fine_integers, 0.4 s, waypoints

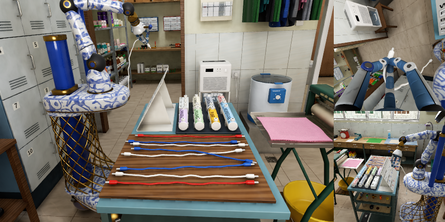R 327 241 1219, 27 57 -78, -70 -44 -56, 0, tips 0 -8 148, 5 3 147, -8 6 148. Base. Camera 598 -1332 1345, -9 92 -37, 100 8 -4
32742,24147,121937,-22135,10754,144,0,0,-776,14769,492,324,14693,-771,647,14844,0,0,0

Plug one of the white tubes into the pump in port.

32741,24114,121951,-22133,10759,156,0,0,5,14353,-270,-154,14214,291,-172,14214,0,795,0
